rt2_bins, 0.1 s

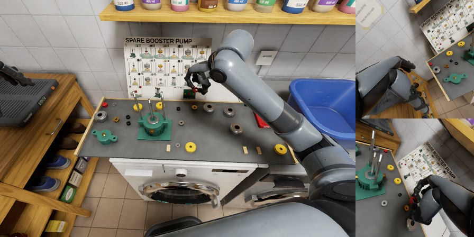R 548 -179 199, -1 -1 -100, 91 41 -1, 7, tips 17 29 108, 25 61 109, 6 44 65, -13 42 58. L 501 347 310, 0 0 -100, -98 17 0, 96, tips 17 13 122, 29 -106 123, 6 -107 125, -18 -107 121. Base. Head -12 52. Camera 124 -16 586, 61 -13 -78, -21 -98 0

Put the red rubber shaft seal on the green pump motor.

0 128 145 135 127 128 132 255 128 128 128 128 128 128 128 128 128 128 128 128 128 128 128 128 128 128 0 128 128 128 128 128 128 128 128 128 128 128 128 128 128 128 128 128
